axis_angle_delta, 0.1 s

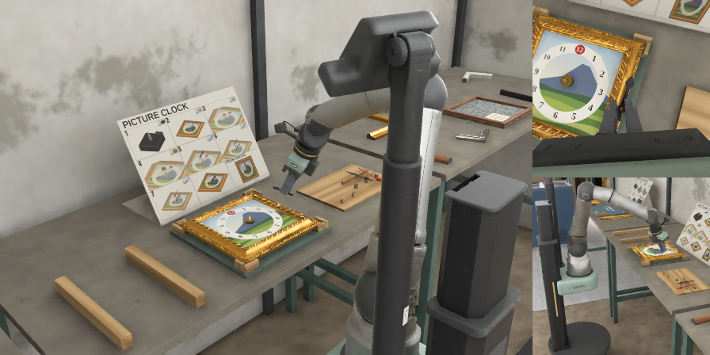R 499 -210 89, 40 15 -91, 36 -93 0, 11. Base. Camera -457 782 764, 65 -63 -42, -70 -71 -3

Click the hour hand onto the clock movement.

position: 0.8 6.0 0.0; rotation: 0.76 -0.36 0.55 0.2; gripper: 0.0
base: 0.0 0.0 0.0
